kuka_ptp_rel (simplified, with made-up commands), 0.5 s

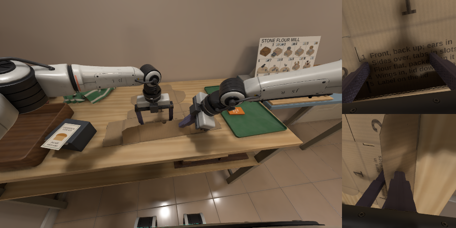R joints 112 41 -124 116 -92 36 -16, 469 -71 56, 27 43 -86, -96 5 -28, 0. L joints 95 13 -106 76 -81 77 -114, 515 49 15, 1 0 -100, 10 -100 0, 127. Torso joints 290. Base. Head -3 46. Camera 148 -4 461, 70 -4 -72, -5 -100 0

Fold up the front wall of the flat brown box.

R: PTP_REL {A1 -1.01, A2 -0.41, A3 0.17, A4 -1.67, A5 1.18, A6 -0.26, A7 -2.20}
R: GRIP(0.3)
L: PTP_REL {A1 -0.04, A2 -0.06, A3 0.00, A4 -0.15, A5 0.03, A6 0.02, A7 -0.09}
L: GRIP(128.0)
